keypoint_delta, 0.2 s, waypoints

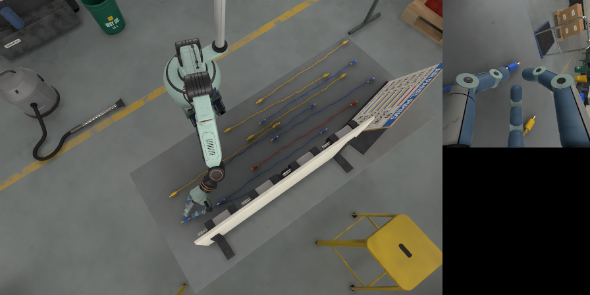R -243 1189 153, -54 58 -60, -84 -42 35, 22, tips 0 -20 146, 16 9 146, -16 9 146. Base. Camera 2083, -8 93 36, 100 8 0

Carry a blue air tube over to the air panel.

R513499514505503499493497504t500497500i503502501m497502501 B500500500
